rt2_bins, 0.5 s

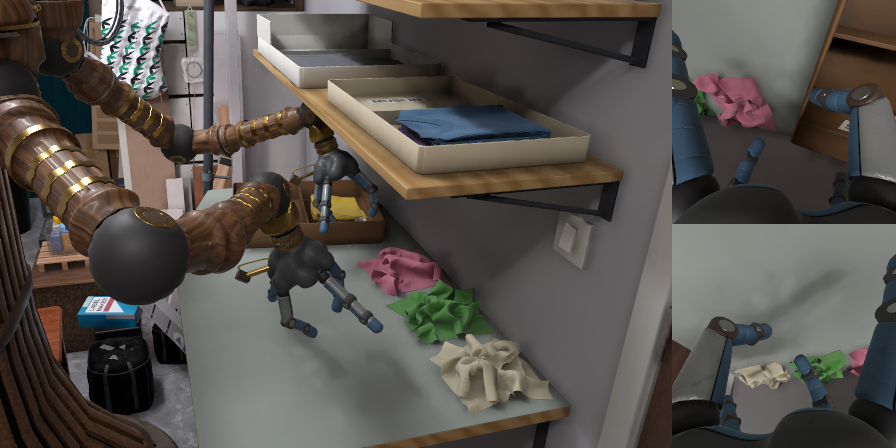R 599 -255 887, 37 0 -93, 76 57 30, 55, tips 0 -37 179, 146 0 157, 0 37 179, -145 0 159. L 768 201 898, 32 -26 -91, -71 58 -41, 101, tips 0 61 179, 146 0 157, 0 -60 179, -146 0 158. Camera 379 -1275 1552, 21 89 -41, 98 -22 3

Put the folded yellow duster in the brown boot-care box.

0 128 128 128 128 128 128 184 128 128 128 128 128 128 128 128 128 128 128 128 154 68 118 121 136 181 126 128 128 128 128 128 128 128 128 128 128 128 128
